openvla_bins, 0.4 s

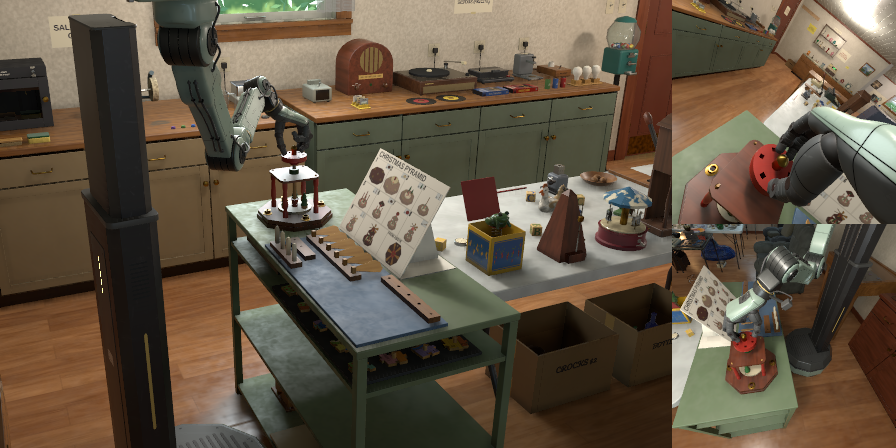R -144 -254 2507, 4 90 43, 84 -26 47, 41, tips 19 22 149, 31 82 150, 8 82 150, -13 48 79. Base. Camera 1772, 1 -92 -38

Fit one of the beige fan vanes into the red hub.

128 104 118 128 128 128 72 129 134 128 128 128 128 128 128 128 128 128 128 128 128 128
